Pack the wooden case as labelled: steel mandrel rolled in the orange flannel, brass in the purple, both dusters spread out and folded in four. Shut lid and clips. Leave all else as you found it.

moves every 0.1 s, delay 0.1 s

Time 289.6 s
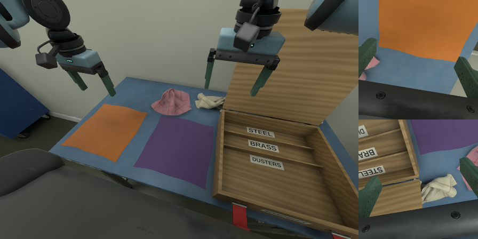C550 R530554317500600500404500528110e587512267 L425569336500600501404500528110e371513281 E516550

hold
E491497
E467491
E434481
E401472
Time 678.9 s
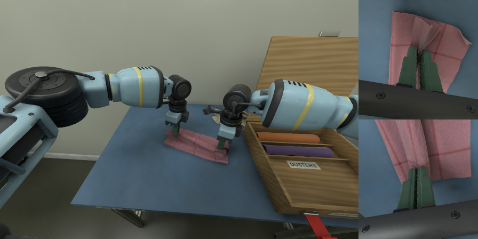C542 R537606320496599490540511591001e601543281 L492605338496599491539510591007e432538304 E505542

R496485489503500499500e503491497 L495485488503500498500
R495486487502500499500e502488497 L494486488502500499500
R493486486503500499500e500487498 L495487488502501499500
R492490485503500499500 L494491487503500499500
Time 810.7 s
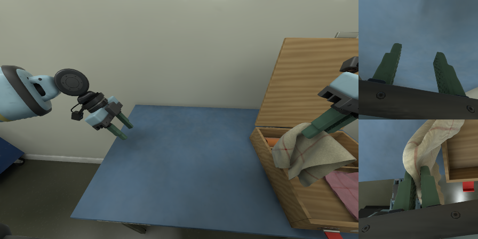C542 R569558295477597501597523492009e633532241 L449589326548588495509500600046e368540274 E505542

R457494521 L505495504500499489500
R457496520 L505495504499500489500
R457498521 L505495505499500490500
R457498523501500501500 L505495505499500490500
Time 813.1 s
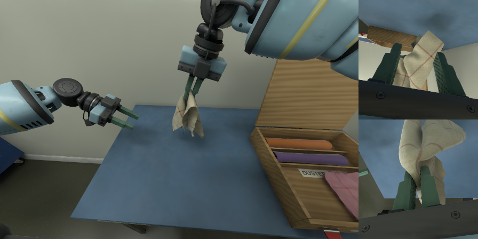C542 R503555331474597502596526492009e577519285 L455581332584553493508500600046e366550272 E505542

hold
hold
hold
hold
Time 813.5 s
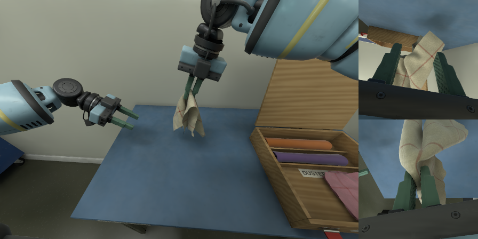C542 R503555330474597502596526492009e577519285 L455581332584553493508500600046e366550272 E505542

hold
R500500500500503500500 L501499500499500499500
R500500500500506500500 L502499500499500498497
R500500500500508500500 L502500501500500497500
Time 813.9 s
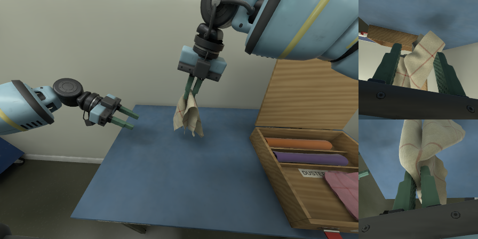C542 R503555330474597503596526489009e578519285 L455581332585553493508501600046e366550272 E505542

R500500500500511500500 L503500501500500497500
R500500500500513500500 L503499501500500497500
R500500500500514500500 L504498501500500496500
R501499500500515500500 L504499501500500496500
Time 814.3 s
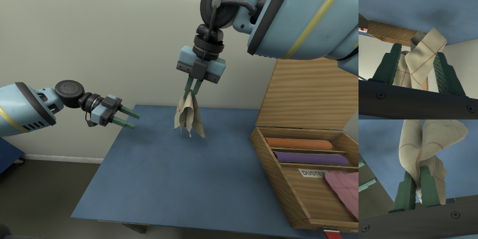C542 R503555330475597507593526473009e578518284 L457581332587549493508500600045e366552272 E505542

R501499500500515500500 L504499501499500496496
R500500500500515500500 L504498502500500496500
R500500500500515500500 L505498502500500496500
R500500500500515500500 L505499501499500496500
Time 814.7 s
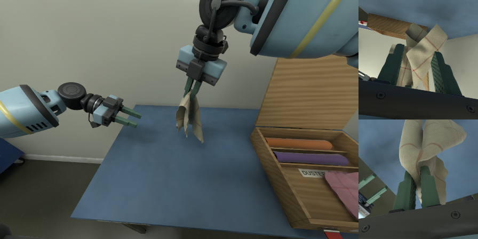C542 R503555330477597513583526450009e579515283 L459580333590542492508500600039e367554273 E505542

R500500500500515500500 L504499501500500496497e502510502
R500500500500515499500e497490495 L504498502500500496500e502511501
R500499500500515499500 L505499501499500496500e502510501
R500499500501515500500 L505498501500500496500e502508501
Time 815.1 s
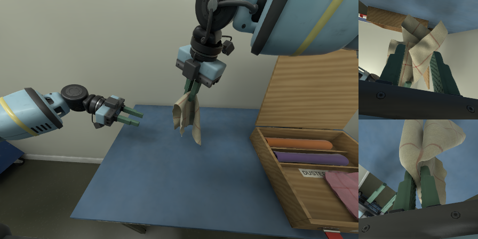C542 R503555330481597517571526435009e579512281 L460579334592538492508500600036e367556273 E505542

R500500500501515500500 L505499501500500496500e502508501
R501500501500515500500 L505498501500500496500e502508501
R500500500500515500500 L505499501499500496496e503509502
R500500500500515500500 L505499502499499496500e503508502
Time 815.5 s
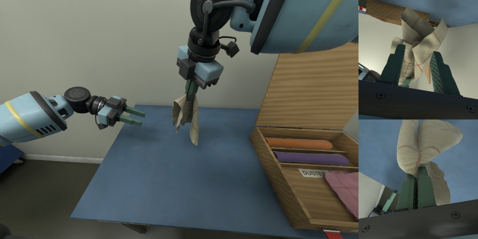C542 R504555331485597521554526420002e577509280 L463578334594532492509500600036e368560274 E505542

R500500500500515500500 L505498502500499496500e503508502
R500499500500515500500 L505498501500500497500e503509501
R500500500500515500500 L506499501500500497497e504509502
R500500500500515500500 L506499502500500496500e504508502
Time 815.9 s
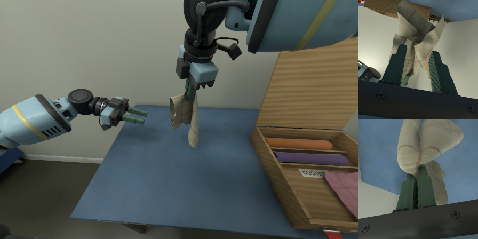C542 R503555331491597524532526409002e574505279 L465578335596526492508500600029e370565275 E505542

R500500500500515500500 L506499501500500496500e504509502
R500499500500515500500 L506498501500500497500e504509502
R500500500500515500500 L506498501499500497497e504508502
R500500500500514500500 L505498501499500497500e504509501
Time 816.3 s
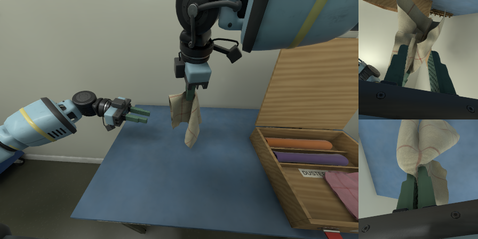C542 R503555330496597525513526404002e572503278 L467577335597522492508500600026e371567275 E505542

R500499500500512500500 L505498501500500497500e504509501
R500499500500509500500 L504499501500500497500e503508500
R500500500500506500500 L503499501e502507500
R500500500500504500500
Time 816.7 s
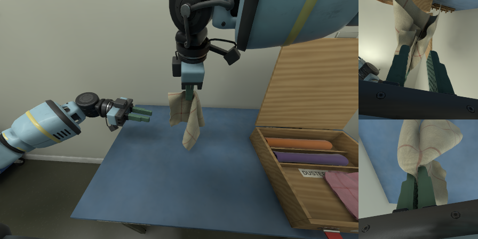C542 R503555330501597526497526403002e569502277 L469576336598518492508500600026e373572276 E505542

L501500500
hold
hold
hold
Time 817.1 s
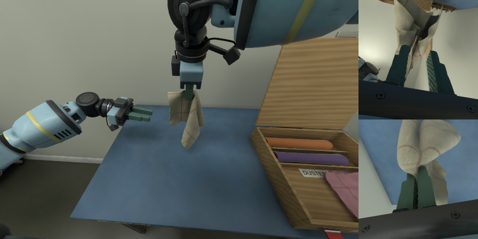C542 R503555330501597525495526403002e568501277 L470576336598518492508500600026e373572276 E505542

hold
hold
hold
hold
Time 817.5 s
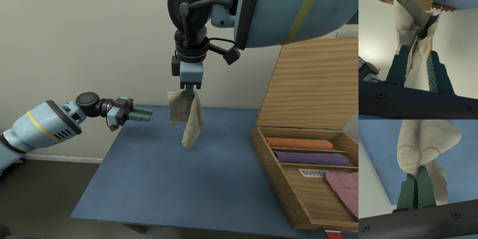C542 R503555330501597525495525403002e568501277 L470576336598518492508500600026e373572276 E505542

hold
L506499499
L512498498500500500497e505505503
L519498497e510511505
L524498497e512511506
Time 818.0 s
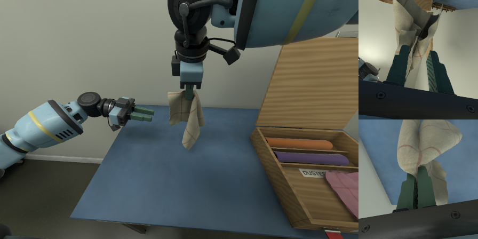C542 R503555330501597525495525403002e568501277 L472576335598518492508500600023e374573277 E505542

L526498498
L525498498
L522499498
L519500498500500500497
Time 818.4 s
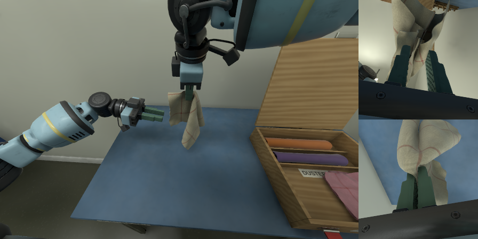C542 R503555331501597525495525403002e568502278 L484575334598518491509500600023e381577281 E505542

L518501498
L516501498
L513501499
L509502499
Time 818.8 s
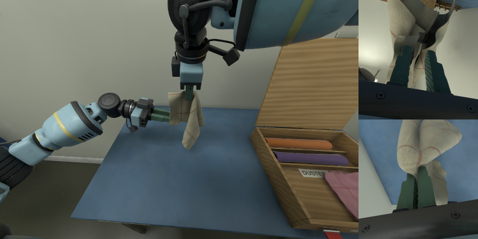C542 R503555330501597525495525403002e568502278 L491576333598518491509500600020e384578283 E505542

L506502500
L504501500
L502501500
hold
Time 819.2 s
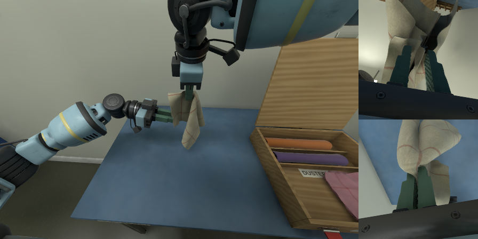C542 R503555330501597525495525403002e568502278 L494576333598518492509500600020e386578284 E505542

hold
hold
hold
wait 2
L500500500500500500490
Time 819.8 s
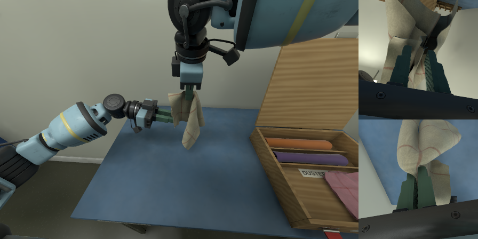C542 R503555330501597525495525403002e568502278 L494576333598518492509500600020e386578284 E505542

L500500501500500500480e499497501
hold
hold
hold
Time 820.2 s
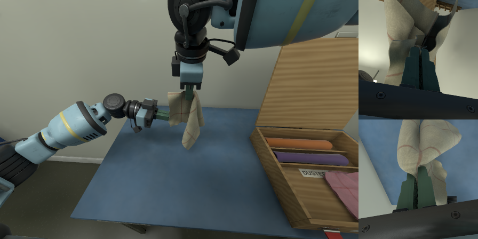C542 R503555330501597525495525403002e568502277 L494576333598518492508500600002e385577284 E505542

hold
hold
hold
hold
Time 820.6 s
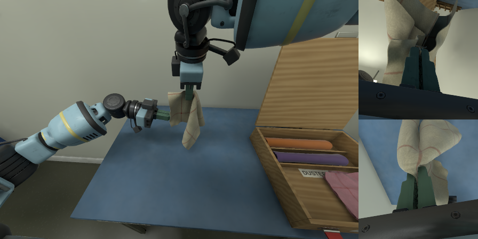C542 R503555330501597525495525403002e568502277 L494576333598518492508500600002e385577284 E505542

R499501500 L496499501500500501500
L491497501500500502500
R499501500 L487494502500500503500
R499502500 L484492502501500504500
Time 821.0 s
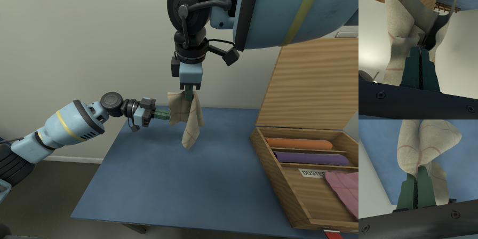C542 R503555330501597525495525403002e568502278 L491575334598520492508500600002e384576284 E505542

R499502500 L483490502501500505500
R499502500 L484488501500500506500
R499503500 L485485501500500508500
R499503500 L487484501501500508500e493477501
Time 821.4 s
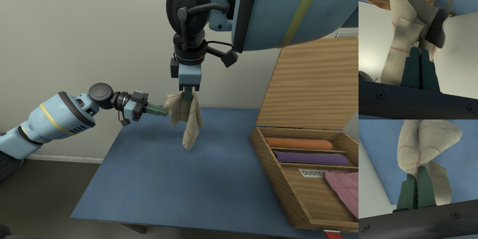C542 R503556330501597525495525403002e568502278 L484570334595529492508500600002e380569283 E505542

R499502500 L489483501501500508500
R499502500 L491484501500500507500
L494486501500500505500
R500502500500500500522 L496490501500500504500
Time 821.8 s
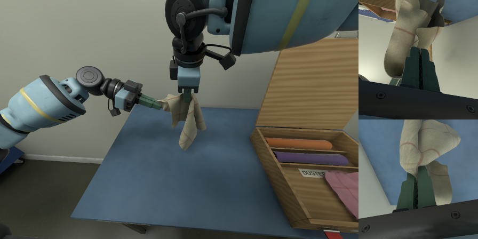C542 R502557330501597525495525403002e568502278 L480563335592539493508500600002e378561284 E505542

L498494500
hold
hold
R500499500500500500516
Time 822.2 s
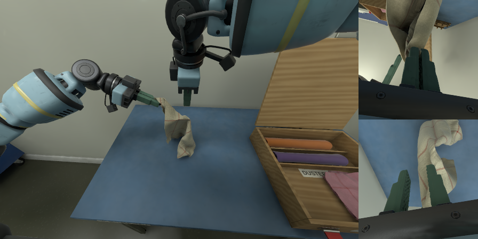C542 R502558330501597525495525403024e568503278 L479562335591541493508500600002e378560284 E505542

R500498500
R500497500
R502496500501500502500 L499498501501500502500
R505495500501500504500 L498495501503499504500
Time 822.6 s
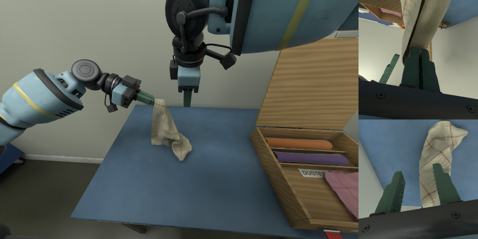C542 R502557330501597526495526403040e568502278 L479562335591541493508500600002e379560284 E505542

R509492500501500506500 L497490500504498506500
R511491499501499508500 L496488500504497508500
R513492499501499511500 L496486500505497509500
R515497500500499513500 L497485501506497510500
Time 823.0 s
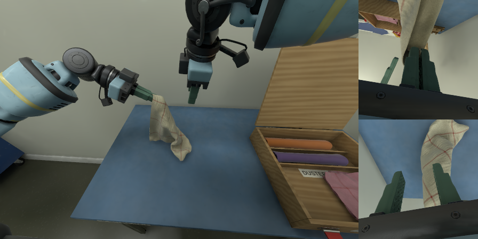C542 R506553330490596527493527404040e575502277 L478557335587550498505495600002e378555284 E505542

R515501500499499514500 L498485501507497512500
R516504500499499515500 L498485500507497513500
R516507499499498515500 L498484500506496512500e503474501
R516509499499498515500 L498484501506496512500
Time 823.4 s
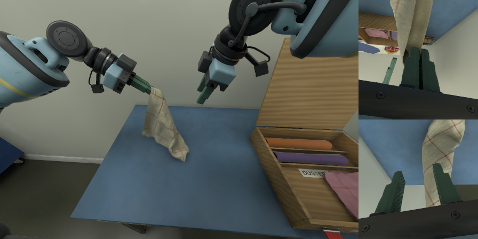C542 R513554330470592526489524404040e591508274 L476551335576564508502486599002e379546285 E505542

R515511500499498515500 L498484501506497512500
R514512500499498516500 L498484501506497512500
R512513500499498515500 L497484501506497512500
R509514500499498515500 L497484501507497513500
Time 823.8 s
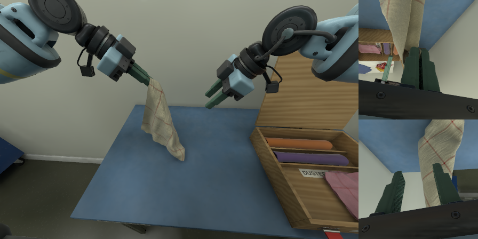C542 R519558330449582524487520403040e606519271 L475544335563575518500477597002e382536286 E505542

R505514501498498515500 L497484501506496513500
R502515501497498515497 L498484501506496513500
R501516501497497515500 L498484501506497513500
R501518501496497515500 L498484501506497513500
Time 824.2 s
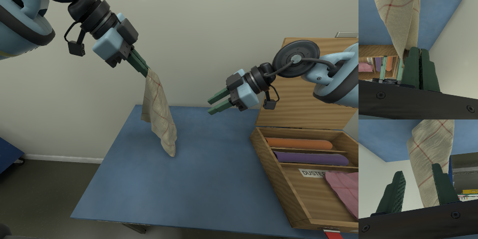C542 R521565330429568519486513402037e616535268 L474536336544585530500467594002e389524288 E505542

R501521501496497514500 L499484501506496514500
R500522501496496514500 L499483501505496514500e518475499
R499522501496497513500 L500485501505497513500e517477498
R499521501496497512500 L500486501505498511500
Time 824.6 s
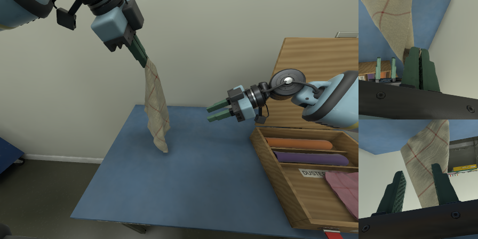C542 R521574331416553511489504401037e618549267 L474529336525589539503460591002e396514288 E505542

R499516501497498509500 L499490501504498509500
R499511500498498507500 L499492501502498506500
R499506500 L500496500501499503500
hold
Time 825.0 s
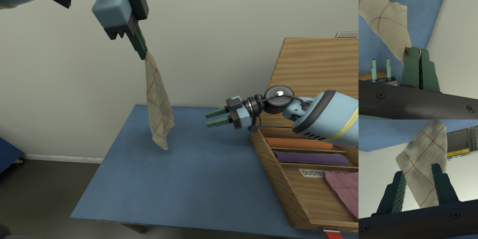C542 R521579331410544507492500400037e618556267 L474526337515589542505457590002e401510287 E505542

hold
hold
hold
hold
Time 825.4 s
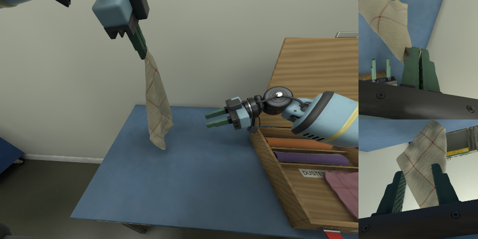C542 R521579331410544507492500400037e618556267 L474526337515589542505456590002e401510287 E505542

hold
hold
hold
hold
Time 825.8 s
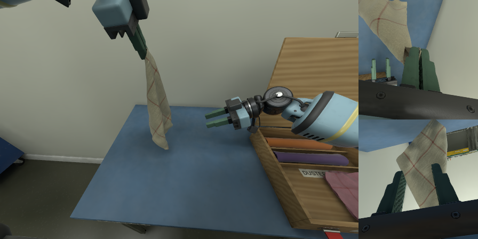C542 R521579331410544507492500400037e618556267 L474526336515589542505456590002e401510287 E505542

hold
hold
hold
hold
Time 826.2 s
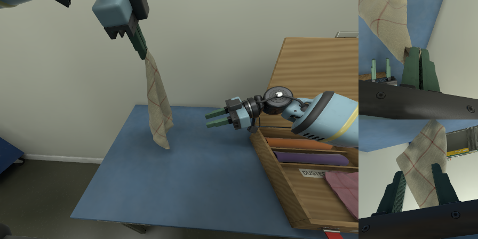C542 R521579331410544507492500400037e618556267 L474526337515589542505457590002e401510287 E505542

hold
hold
hold
hold
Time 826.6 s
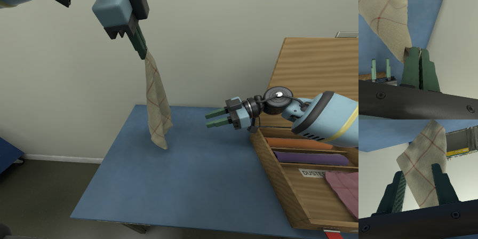C542 R521579331410544507492500400037e618556267 L474526337515589542505457590002e401510287 E505542

hold
hold
hold
hold
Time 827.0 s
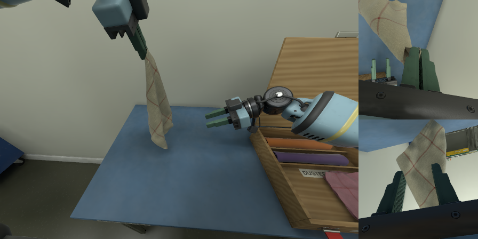C542 R521579331410544507492500400037e618556267 L474526337515589542505457590002e401510287 E505542

hold
hold
hold
hold
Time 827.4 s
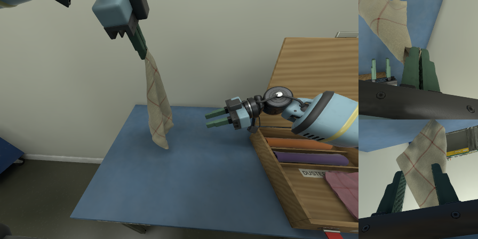C542 R521579331410544507492500400037e618556267 L474526337515589542505457590002e401510287 E505542

hold
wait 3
L500500500500498499500
L501500500499494497500
L502500500499491495500
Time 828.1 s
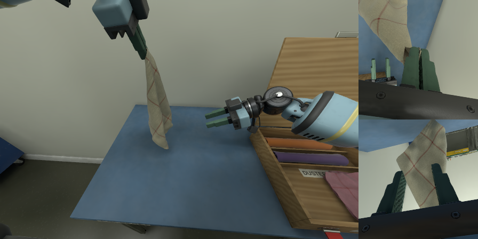C542 R521579331410544507492500400037e618556267 L474526336515589542503457590002e401510287 E505542

L503499500498489494500
L503499500497486494500
L503500499497485493500
L503500499498484492500
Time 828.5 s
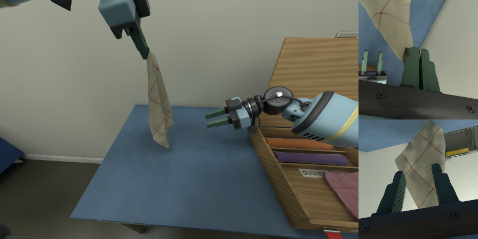C542 R521579331410544507492500400037e618556267 L475526336515589542481461590002e402510288 E505542

L503499499497484492500e501496498
L503499499497485493500
L503500500497484493500
L503500500497484492500
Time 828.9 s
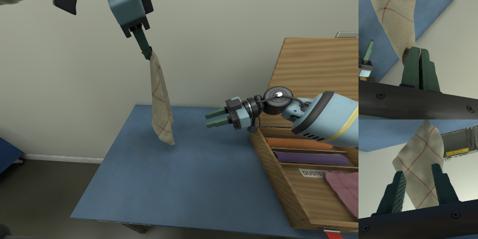C542 R521579331410544507492500400037e618556267 L476525336516589542457468584002e402508287 E505542

L503500500497484492500
L503500499497485492500
L503500499497485492500
L503499499497484492500e501496498
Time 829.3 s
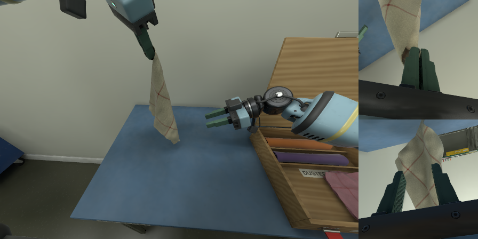C542 R521579331410544507492500400037e618556267 L477525336516589542437477574002e403508288 E505542

L504499499497484493500
L503499499497484493500
L503500499497484493500
L503500500497485492500
